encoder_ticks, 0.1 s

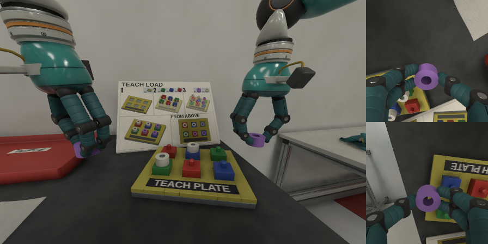R joints 108 56 -95 99 -74 74 143, 469 -132 131, 0 2 -100, -15 99 2, 26, tips 0 -22 145, 12 22 146, -12 21 146. L joints 107 76 -93 127 -82 71 141, 381 195 141, 9 -5 -99, 34 94 -1, 27, tips 0 23 145, 12 -20 147, -12 -22 147. Torso joints 479. Base. Head 5 15. Camera 201 8 232, 96 8 -26, 9 -100 0
3281,2680,970,3175,1207,2889,3680,26,0,-22,145,12,22,146,-12,21,146,3267,2915,995,3494,1112,2854,3655,27,0,23,145,12,-20,147,-12,-22,147,479,0,0,2048,2105,2219

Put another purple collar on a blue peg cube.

3276,2615,973,3078,1213,2896,3687,12,0,-5,139,12,9,142,-12,8,141,3267,2916,995,3494,1112,2853,3655,12,0,6,139,12,-8,142,-12,-8,142,479,0,0,2048,2105,2219
